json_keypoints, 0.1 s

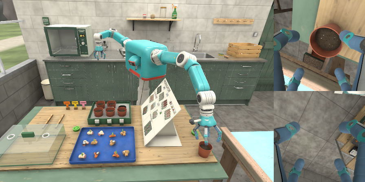R 326 -394 246, 0 -1 -100, 64 77 0, 80, tips 0 -46 123, 46 0 123, 0 47 123, -47 0 123. L 166 909 118, 6 33 -94, 57 -79 -24, 82, tips 0 48 123, 47 0 123, 0 -47 123, -48 0 123. Base. Camera 787 1277 692, -43 -78 -45, -88 48 2
{"right": {"points": [326.1, -393.0, 366.1, 293.9, -431.8, 246.4, 358.1, -355.6, 245.9], "thumb": [0.0, -46.5, 123.1], "index": [46.5, 0.0, 122.9], "middle": [0.0, 46.5, 123.1], "ring": [-46.5, 0.0, 123.1]}, "left": {"points": [159.2, 869.3, 231.0, 195.1, 869.0, 105.7, 137.5, 949.1, 130.3], "thumb": [0.0, 47.6, 122.6], "index": [46.8, 0.0, 122.6], "middle": [0.0, -47.5, 122.8], "ring": [-47.5, 0.0, 122.8]}, "base": [0.0, 0.0, 0.000]}

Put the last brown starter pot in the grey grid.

{"right": {"points": [326.2, -393.1, 366.0, 294.1, -431.9, 246.3, 358.1, -355.7, 245.8], "thumb": [0.0, -47.0, 123.0], "index": [46.8, 0.0, 122.9], "middle": [0.0, 46.2, 123.1], "ring": [-46.3, 0.0, 123.0]}, "left": {"points": [160.0, 870.3, 206.9, 193.2, 874.0, 82.8, 141.1, 946.2, 105.0], "thumb": [0.0, 41.5, 122.6], "index": [41.8, 0.0, 122.6], "middle": [0.0, -42.5, 122.8], "ring": [-42.5, 0.0, 122.8]}, "base": [-0.1, 0.0, 0.000]}
